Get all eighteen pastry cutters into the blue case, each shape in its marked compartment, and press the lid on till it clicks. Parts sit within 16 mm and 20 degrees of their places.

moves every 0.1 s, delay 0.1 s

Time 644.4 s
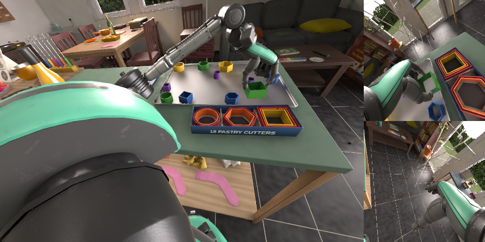C545 R620500230500600500583500555096t515488623i521606624m504606625r487607622l472604602e593510155 L558569346500600500400500509033t515487624i515421625m506456563r490459557l479459552e460555345 E557540

L515502456499504500500t500491499r500499499l500499499
L512503464499503500500
L508504476
L504504487
L501503494
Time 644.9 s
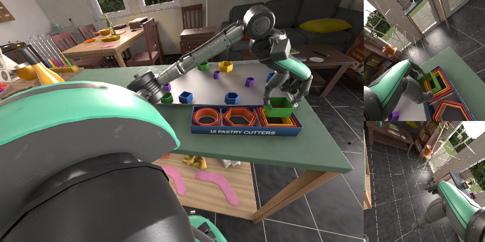C545 R620500230500600500583500555096t515488623i521606624m504606625r487607622l472604602e593510155 L565570328499600500401499515033t515486624i515421625m506455563r490458556l478458551e467558345 E557540

hold
L500500500
hold
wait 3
L500502499500501500500
L501504498500502500500
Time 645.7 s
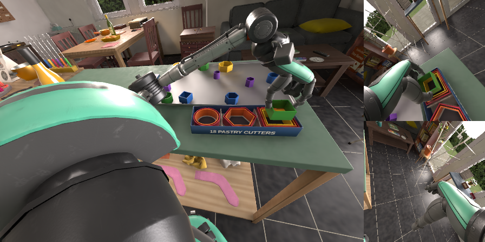C545 R620500230500600500583500555096t515488623i521606624m504606625r487607622l472604602e593510155 L565571327500600500401500515033t515486624i515421625m506455563r490458556l478458551e467558345 E557540

L501507498
L500509500
L499511500
L499511500t500493500i500507500
L500510500t500498500i500502500
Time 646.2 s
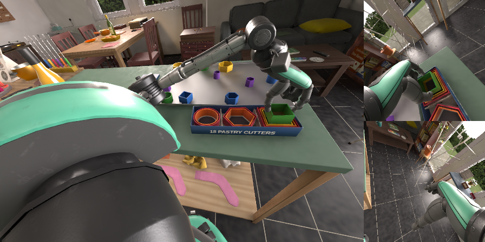C545 R620500229500600500583500555096t515488623i521606624m504606625r487607622l472604602e593510155 L565576326499600500401499517033t515486624i515420625m506455563r490458556l478458551e466560344 E557540

L500507500t500501500i500499500
L500503500t500501500
Lt500502500i500498500
Lt500502500i500498500
Lt500503500i500497500
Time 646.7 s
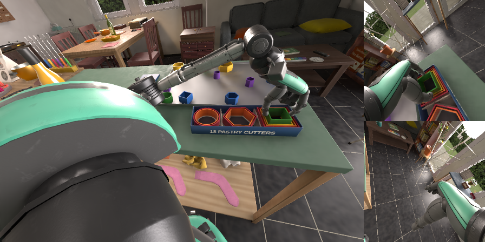C545 R620500230500600500583500555096t515488623i521606624m504606625r487607622l472604602e593510155 L565578326499600500401499517037t515488624i515418625m506455563r490458556l478458551e465560344 E557540

Lt500502500i500498500m500501503r500501502l500501502
Lm500501506r500501504l500501503
L500498500m500500507r500503505l501502506
L500493500m500500506r500501506l500501504
L499487506m500500506l500500503
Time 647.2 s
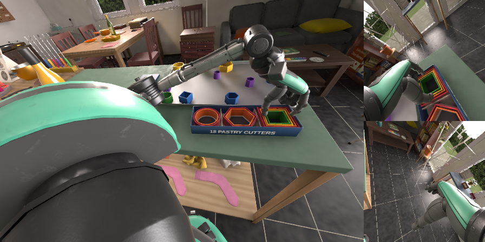C545 R620500230500600500583500555096t515488623i521606624m504606625r487607622l472604602e593510155 L565578326499600500401500517040t515491624i515416625m506456569r490460560l478460555e466560344 E557540

L498483517501499500500r500499503l500500502
L496485531500495500500t500505500i500495500r500500502
L494490542500490500500t500506500i500494500r500500502
L493495549500486500500r500500502l500500501
L493499549500483500500
